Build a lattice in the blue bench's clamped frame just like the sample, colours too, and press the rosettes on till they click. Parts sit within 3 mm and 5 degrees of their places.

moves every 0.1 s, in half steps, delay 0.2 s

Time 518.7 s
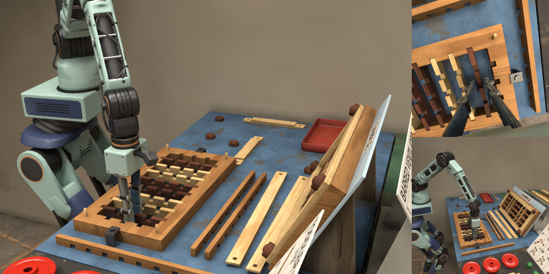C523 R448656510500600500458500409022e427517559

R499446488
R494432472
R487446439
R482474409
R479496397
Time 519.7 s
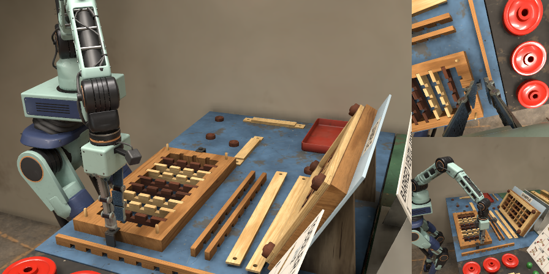C523 R442644479499600501458500409022e421528549

R500520500
R500510500
hold
hold
hold
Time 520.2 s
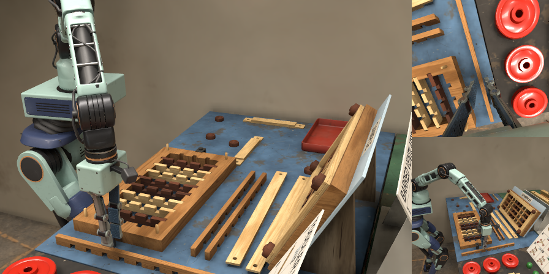C523 R441649475499600500458500409022e421532547

hold
hold
R509504496
R523508490
R538512484
R545514478
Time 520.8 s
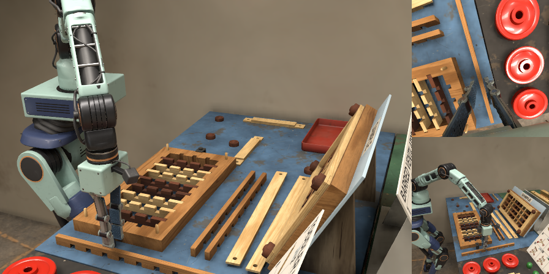C523 R444649474499600500458500409022e422534546

R536522483498502499500
R522528489
R510528494
R504524497
R500516500
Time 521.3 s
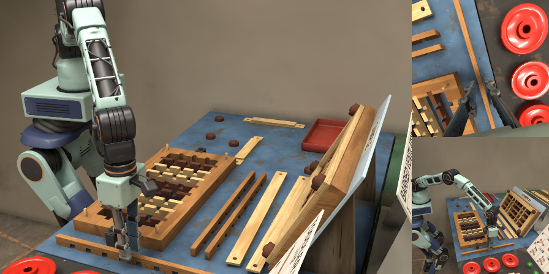C523 R452656471499600499458499409022e426543544

R500508500
R500504500
hold
hold
R500498500500500500478
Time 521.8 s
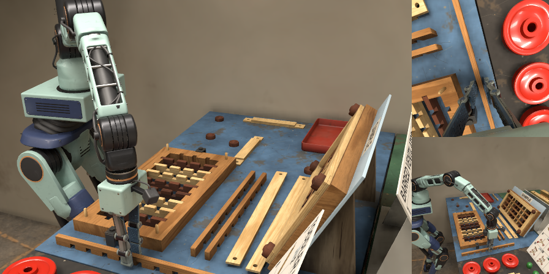C523 R452658471500600499458499409022e427545543

hold
hold
hold
hold
hold
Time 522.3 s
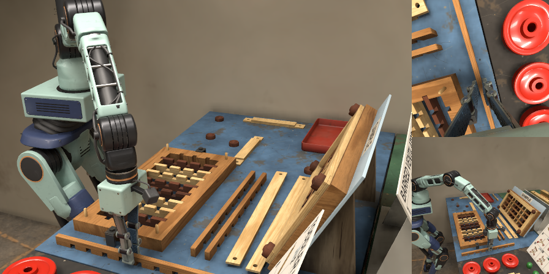C523 R452658471500600499458499409011e427544543

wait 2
R500488500
R500472500
R500444500
R501428507502502501500
R500432525502514501500
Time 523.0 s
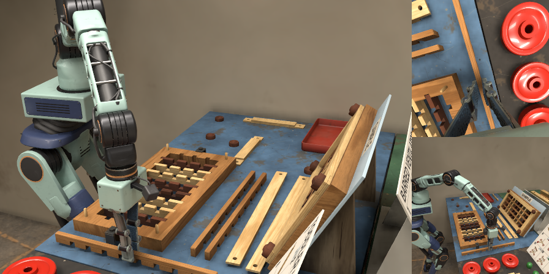C523 R452654471500600499458499409011e426540545

R501450546500526500500
R502472557500532500500
R503490563502534501500
R503500563502536501500
R502500562502536501500
